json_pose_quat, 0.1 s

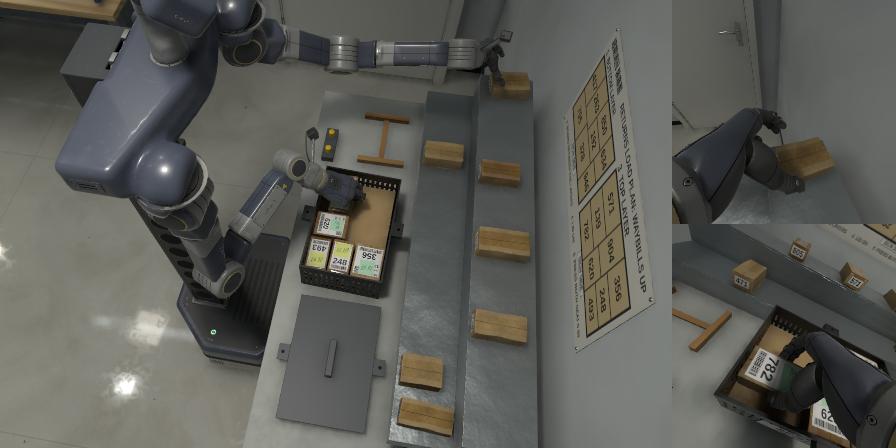R 341 91 103, 2 26 -97, 100 -4 1, 55, tips 16 12 124, 23 81 125, 6 82 125, -10 43 56, -22 41 51. L 709 478 248, 64 7 -77, 12 -99 0, 85, tips 15 3 124, 24 -96 125, 6 -96 126, -10 -40 66, -21 -39 60. Base. Camera 448 -649 1312, -8 47 -88, 98 18 0
{"right": {"position": [0.341, 0.091, 0.103], "rotation": [0.087, -0.713, -0.689, -0.098], "gripper": 0.055, "thumb": [0.016, 0.012, 0.124], "index": [0.023, 0.081, 0.125], "middle": [0.006, 0.082, 0.125], "ring": [-0.010, 0.043, 0.056], "little": [-0.022, 0.041, 0.051]}, "left": {"position": [0.709, 0.478, 0.248], "rotation": [0.019, -0.938, -0.056, -0.342], "gripper": 0.085, "thumb": [0.015, 0.003, 0.124], "index": [0.024, -0.096, 0.125], "middle": [0.006, -0.096, 0.126], "ring": [-0.010, -0.040, 0.066], "little": [-0.021, -0.039, 0.060]}, "base": [0.000, 0.000, 0.000]}

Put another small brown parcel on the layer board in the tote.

{"right": {"gripper": 0.040, "thumb": [0.016, 0.019, 0.124], "index": [0.023, 0.077, 0.125], "middle": [0.006, 0.078, 0.125], "ring": [-0.010, 0.043, 0.055], "little": [-0.021, 0.041, 0.051]}, "left": {"position": [0.714, 0.478, 0.235], "thumb": [0.015, 0.003, 0.125], "middle": [0.006, -0.097, 0.126], "little": [-0.022, -0.039, 0.059]}}
